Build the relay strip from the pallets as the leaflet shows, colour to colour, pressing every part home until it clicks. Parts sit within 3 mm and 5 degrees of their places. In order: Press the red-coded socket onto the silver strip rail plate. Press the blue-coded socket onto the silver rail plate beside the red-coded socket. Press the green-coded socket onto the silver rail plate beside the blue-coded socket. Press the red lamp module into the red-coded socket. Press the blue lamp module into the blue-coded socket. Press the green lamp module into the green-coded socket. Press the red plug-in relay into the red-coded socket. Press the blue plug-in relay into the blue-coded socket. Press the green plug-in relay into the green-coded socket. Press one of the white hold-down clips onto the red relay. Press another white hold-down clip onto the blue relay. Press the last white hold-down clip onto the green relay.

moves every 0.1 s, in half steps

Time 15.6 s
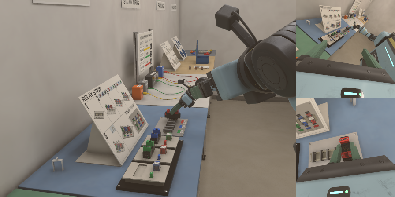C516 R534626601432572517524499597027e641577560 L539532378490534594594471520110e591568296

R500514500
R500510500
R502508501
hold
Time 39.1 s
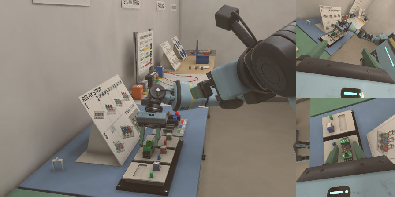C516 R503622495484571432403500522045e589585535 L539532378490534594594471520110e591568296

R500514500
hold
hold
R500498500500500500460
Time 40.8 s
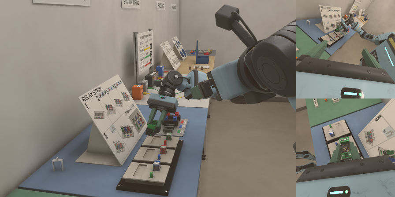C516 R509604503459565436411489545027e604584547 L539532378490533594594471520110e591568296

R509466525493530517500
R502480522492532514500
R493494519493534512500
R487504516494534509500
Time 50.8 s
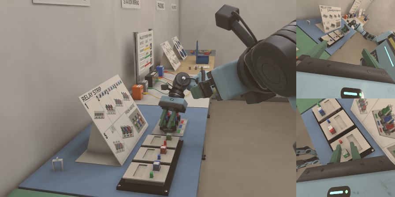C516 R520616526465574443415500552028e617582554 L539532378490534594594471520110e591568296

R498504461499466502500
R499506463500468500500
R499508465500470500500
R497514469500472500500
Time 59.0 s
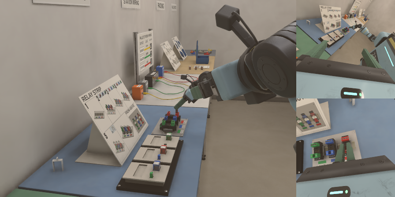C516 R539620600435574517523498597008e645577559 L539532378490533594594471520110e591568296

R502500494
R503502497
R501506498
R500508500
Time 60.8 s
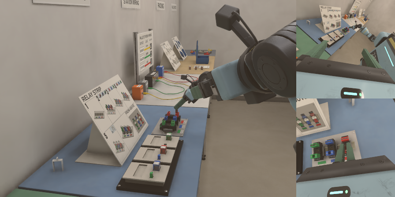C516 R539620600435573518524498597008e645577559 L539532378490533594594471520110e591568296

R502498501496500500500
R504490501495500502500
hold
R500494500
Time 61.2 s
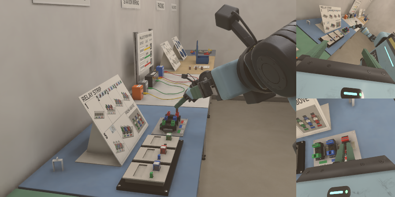C516 R540619600434573516524500597008e646577559 L539532378490534594594471520110e591568296

hold
hold
R500500500
hold
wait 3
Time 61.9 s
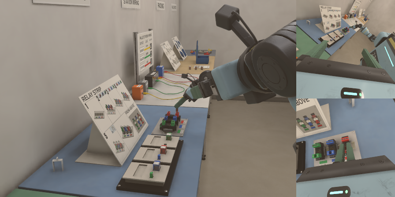C516 R540618600434573516524500597008e646577559 L539532378490534594594471520110e591568296

R503502497503498503500
R504502495504498506500
R504502495
hold
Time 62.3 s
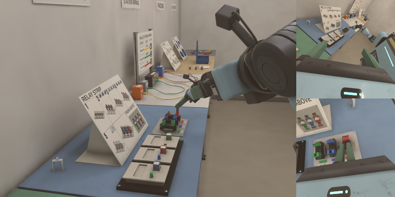C516 R541619599432571517523499597008e648579558 L539532378490534594594471520110e591568296

R500506500
R499510502
R499512502
R500510500
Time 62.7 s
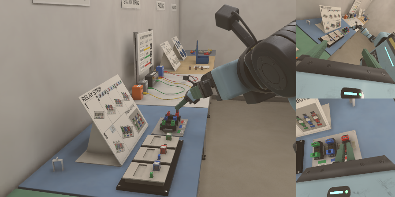C516 R540621599432571517523499597008e647579558 L539532378490534594594471520110e591568296

R500506500
hold
hold
R500512500
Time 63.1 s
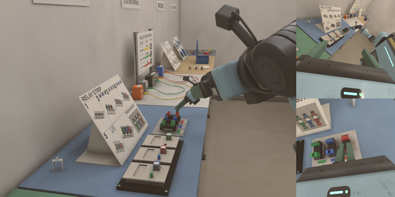C516 R540621599432571517523499597008e647580558 L539532378490533594594471520110e591568296

R500520500
R499522502
R499522502
R499518502
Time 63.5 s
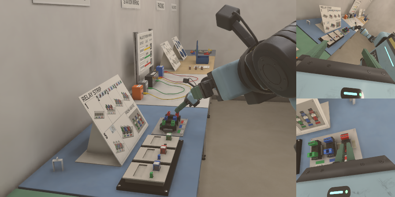C516 R540624599431571517523499597008e647581557 L540532378490533594594471520110e591568296

hold
R500508500
R500506500
hold
hold
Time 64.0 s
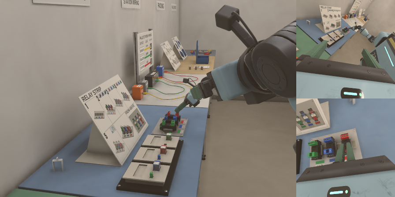C516 R540624599431571517523499597008e647581557 L539532378490533594594471520110e591568296

R500504500501500498514
R500504500501500498512
R499502502
hold
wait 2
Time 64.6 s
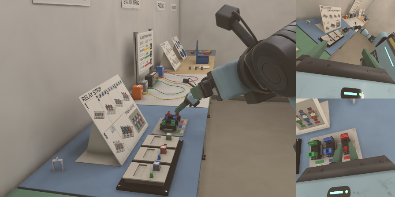C516 R540624599432571517523499597020e647581557 L539532378490533594594471520110e591568296

R500486500
R499470497
R493460480500492500500
R488462459500484500500
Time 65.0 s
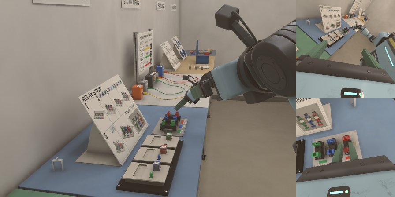C516 R540619598432571516521499598020e648579558 L539532378490534594594471520110e591568296

R484476438500476500500
R478490418501468498508
R478498409501466498500e492504499
R477500407498464499500
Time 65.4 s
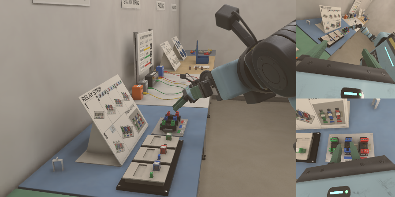C516 R536616584430572503502498600026e647578559 L539532378490534594594471520110e591568296

R477502407498464499500
R477498407500464500500
R478500408500464500500
R478500408500464500500
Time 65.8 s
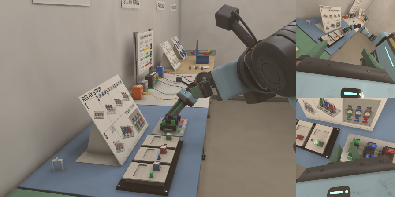C516 R530615563432572484475499597028e643577559 L539532378490534594594471520110e591568296

R478500408501464498500
R480500408501464498500
R482500409500464500500e459508495
R482500409498464499500e453518488
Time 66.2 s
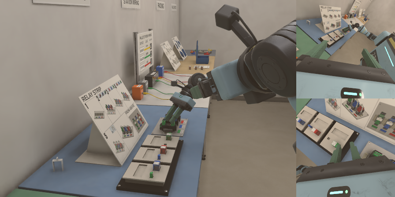C516 R526616542440573466449498586028e634576560 L539532378490534594594471520110e591568296

R480500408498464499500
R480500410500464500500
R481500411500464500500
R481500411501464498500
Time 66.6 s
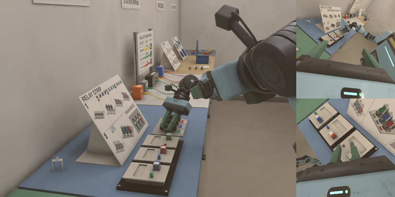C516 R521615522452572451427499569028e622581556 L539532378490534594594471520110e591568296

R481500411501464498500
R481500411500466500500
R481502413500466500500
R482502415500466500500
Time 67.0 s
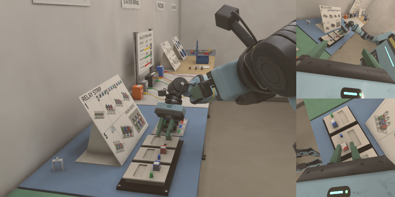C516 R517616502468573440412499547028e608586548 L539532378490534594594471520110e591568296

R484508421500468500500
R487518430501472498500
R492524456501482498500
R495526481500492500500
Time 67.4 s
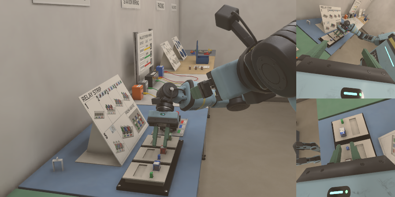C516 R513619485484573434403500524028e597589539 L539532378490534594594471520110e591568296

R498518495
hold
R500500500500500500500
hold
R500500500
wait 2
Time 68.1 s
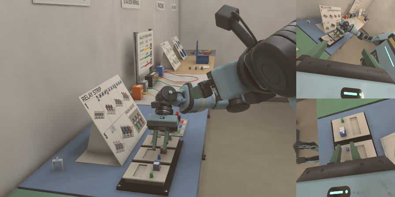C516 R513621484485573434403500523028e596589538 L539532378490534594594471520110e591568296

R500510500
R498520499
R499524497
R498520499e502512490
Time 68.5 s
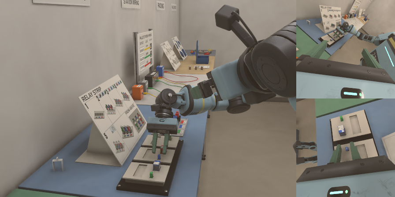C516 R513625484485573433403500523028e596590537 L539532378490534594594471520110e591568296

R500512500
hold
hold
R500500500500500500472
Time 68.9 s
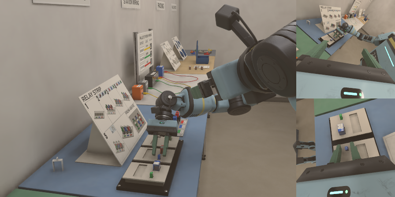C516 R513626484485573434403500523028e597592536 L539532378490534594594471520110e591568296

hold
hold
hold
hold
hold
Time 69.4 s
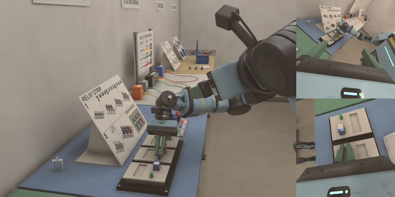C516 R513626484485573433403500523008e597592536 L539532378490534594594471520110e591568296

R500484500
R499466502
R501450509500504500500
R505444519500510500500
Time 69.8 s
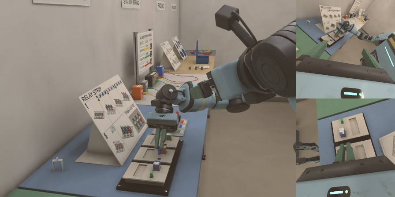C516 R513618485483573434403500525008e596590538 L539532378490533594594471520110e591568296

R509452542500518500500
R513470561498526499500
R514486572498534499500
R517494578500536500500
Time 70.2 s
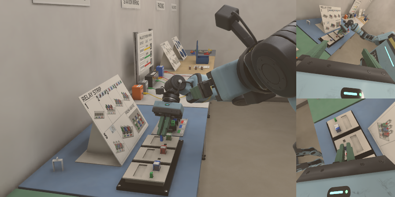C516 R516612499469573439411500546008e605586547 L539532378490533594594471520110e591568296

R516498579500536500500e562484539
R515500581500538500500e561482535
R515502581500538500500e560478532
R515500581500536500500
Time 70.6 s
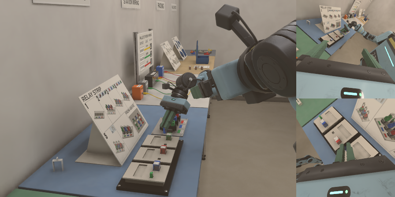C516 R519612517453573451428500569008e619581555 L539532378490533594594471520110e591568296

R518502580501536498500
R517500582501538498500
R515500581500538500500
R517500582500536500500e544482513
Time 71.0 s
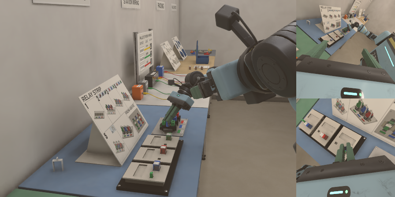C516 R523612536441574466451501587008e631574560 L539532378490533594594471520110e591568296

R517500582500536500500
R517502582500538500500
R517500582500538500500
R519502583501538498500
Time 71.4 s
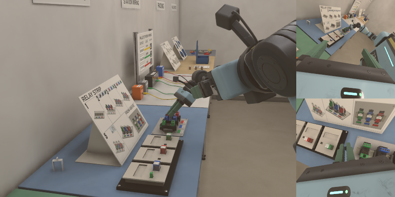C516 R528612554434574484478501597008e640573561 L539532378490533594594471520110e591568296

R520500585501538498500
R520500585501538498500
R520502581500536500500
R519502578500534500500
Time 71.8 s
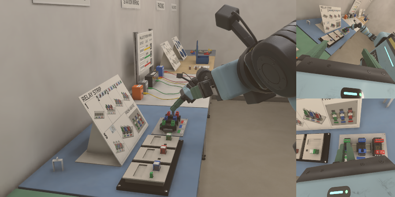C516 R532612570433574501502501600008e645575560 L539532378490533594594471520110e591568296

R518506574500534500500
R516514564501530498500
R510524540503518499500
R504528517
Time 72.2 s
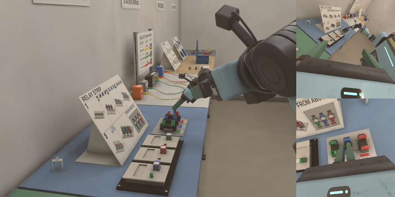C516 R535616584435575516523500597008e646577559 L539532378490534594594471520110e591568296

R501520503500502500500
R500506500
hold
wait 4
R500502500501500498500
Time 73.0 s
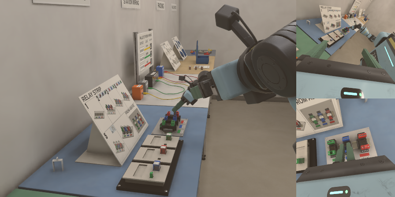C516 R535618584435575516524500597008e646578559 L539532378490534594594471520110e591568296

R498506499503500497500
R497510501
R500510500
R502510501
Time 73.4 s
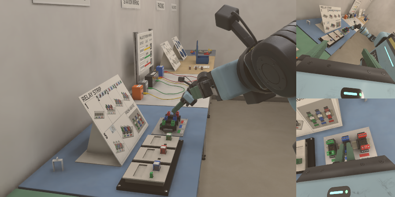C516 R535619584436575517524498597008e645578559 L539532378490534594594471520110e591568296

R502512501
hold
hold
hold
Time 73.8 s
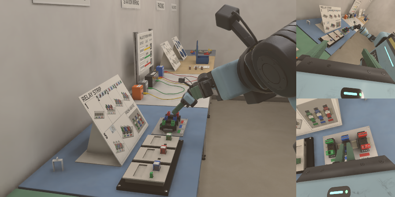C516 R535621584436575517524498597008e645579558 L539532378490533594594471520110e591568296

R500512500
R500520500
R498522499
R497522501498500499500
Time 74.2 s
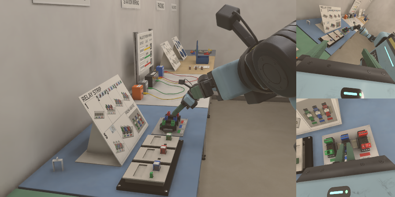C516 R536623584436575517524498597008e645579558 L540532378490533594594471520110e591568296

R497518501
hold
R497508501
R497506501
hold
R498504499
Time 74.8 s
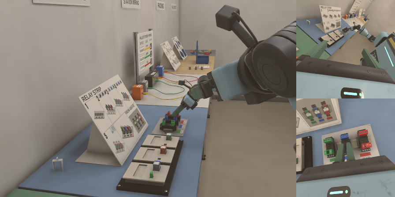C516 R536624584436575516524499597008e645580558 L540532378490533594594471520110e591568296

hold
hold
R497504501500500500515
R497504501500500500512
hold
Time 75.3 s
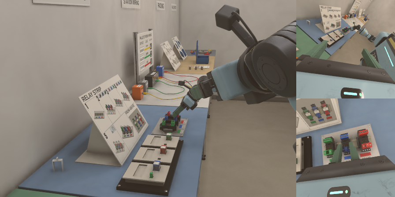C516 R535624584436575516524499597023e645580558 L539532378490534594594471520110e591568296

hold
R500500500
hold
hold
R500484500
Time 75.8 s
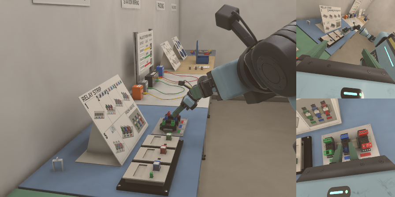C516 R535624584436575516524499597020e645580558 L539532378490534594594471520110e591568296

R500468496500498500500
R494460478500492500500
R489462457500486500500
R483476429500476500500
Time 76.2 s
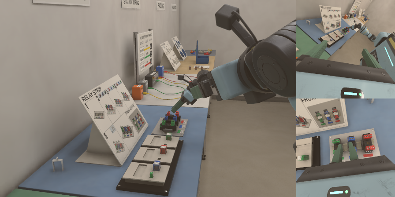C516 R533615577435575511516499599020e645577559 L539532378490534594594471520110e591568296

R477490407500468500508
R474496397499464502500
R475500395497464501500
R475502394498464499500
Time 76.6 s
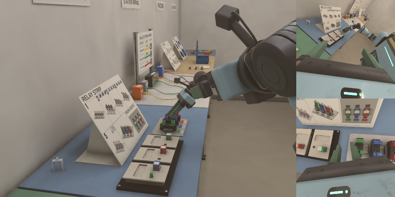C516 R528615558434575495492500600028e642575560 L539532378490534594594471520110e591568296

R475500394500464500500
R476500396499464502500
R476500396497464501500
R476500396497462501500
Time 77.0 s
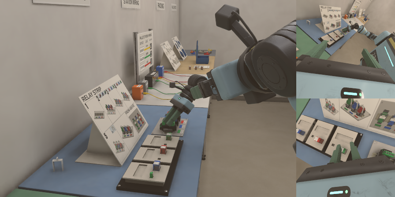C516 R523615534437574477465500594028e633574561 L539532378490534594594471520110e591568296

R476500396497462501500
R478500397497464501500
R478500397499464502500
R478500397499464502500
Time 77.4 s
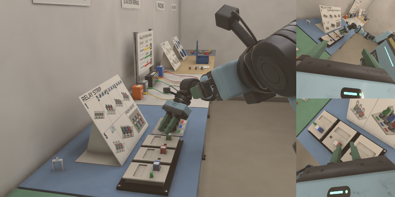C516 R517615508447573457437500578028e621581555 L539532378490534594594471520110e591568296

R478500397499464502500
R478500397499464502500
R478498397498464499500
R478500399498464499500e431526441
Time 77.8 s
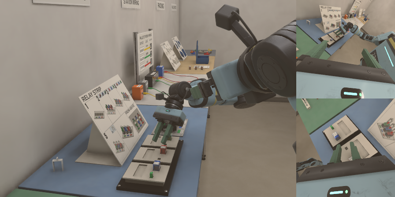C516 R512615485461573443418501557028e606588545 L539532378490534594594471520110e591568296

R479500399499466502500e432522437
R479500399499466502500
R481502402499466502500
R482510409499468502500
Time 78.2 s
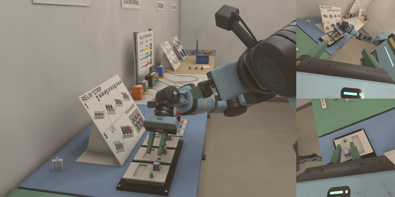C516 R508615465475572435407500537028e591591531 L539532378490534594594471520110e591568296

R485520423500472500500
R489528453500482500500
R495528481
R500518496
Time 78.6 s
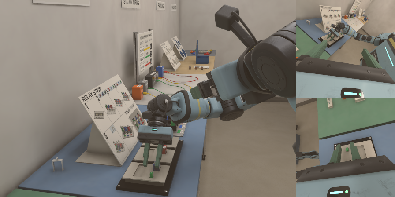C516 R505621454484572432403500523028e584592522 L539532378490534594594471520110e591568296

hold
hold
hold
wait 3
R500510500500498500500
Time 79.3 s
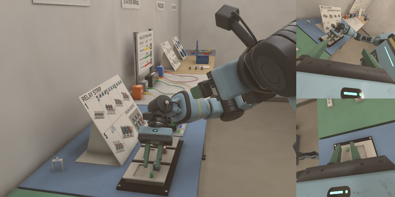C516 R505621454484572432403500523028e584592522 L539532378490534594594471520110e591568296

R498522499
R498524499500498500500
R500520500
R500512500
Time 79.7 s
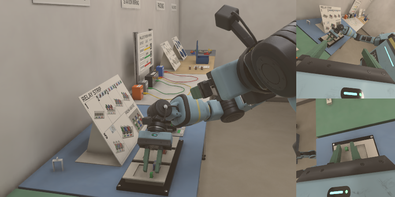C516 R505626454485572432402500522028e584594521 L539532378490534594594471520110e591568296

hold
hold
R499500502500500500472
hold
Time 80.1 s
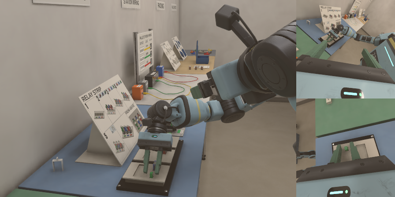C516 R505626453485572432402500522027e584594521 L539532378490534594594471520110e591568296

hold
hold
hold
hold
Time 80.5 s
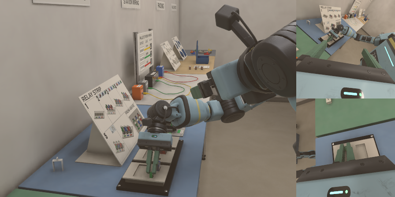C516 R505626454485572432402500522008e584594521 L539532378490534594594471520110e591568296

R500486500
R502468501
R502452505500502500500
R503446514498506499500
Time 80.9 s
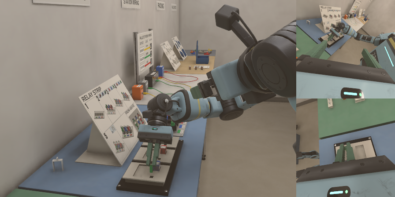C516 R505620454484572432403500523008e584592522 L539532378490533594594471520110e591568296

R508452535498514499500
R513464559500524500500e536498544
R516480575500530500500
R517492582500532500500
